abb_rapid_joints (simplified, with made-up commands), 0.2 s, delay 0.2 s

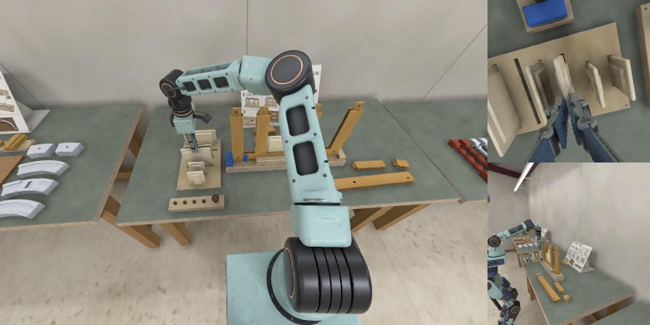R joints 5 65 65 80 120 -72 155, 536 293 142, 0 0 -100, -100 0 0, 6. Torso joints 358. Base. Camera -5 129 727, 61 -5 -79, -8 -100 0
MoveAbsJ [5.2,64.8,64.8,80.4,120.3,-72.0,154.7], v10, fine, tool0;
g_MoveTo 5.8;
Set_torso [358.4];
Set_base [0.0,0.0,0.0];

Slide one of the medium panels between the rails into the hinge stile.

MoveAbsJ [7.4,60.7,69.2,77.8,123.5,-78.6,151.5], v300, fine, tool0;
g_MoveTo 0.0;
Set_base [0.1,-0.1,0.0];
